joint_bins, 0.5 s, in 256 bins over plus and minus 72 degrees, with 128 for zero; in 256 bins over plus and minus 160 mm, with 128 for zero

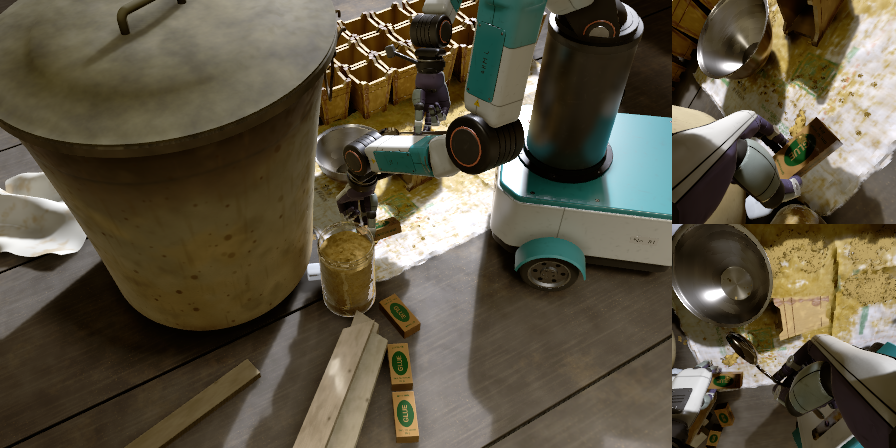R joints 43 46 -83 108 39 -41 161, 309 -32 204, 1 90 -44, -15 -43 -89, 0, tips 16 41 121, 24 54 121, 6 55 122, -8 29 64, -17 31 56. L joints 26 18 -38 74 12 -53 -25, 396 155 63, -19 48 -86, -48 72 51, 36, tips 15 -19 122, 24 -71 123, 6 -71 122, -8 -28 65, -16 -31 57. Torso joints 5. Camera 183 1193 1204, 18 -67 -72, -98 -22 -4

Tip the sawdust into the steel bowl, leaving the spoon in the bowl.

106 85 156 97 103 91 118 0 127 128 128 128 127 127 128 128 128 128 128 128 128 128 128 137 137 116 118 159 148 87 60 128 128 128 128 128 128 128 128 128 128 128 128 128 128 128 128
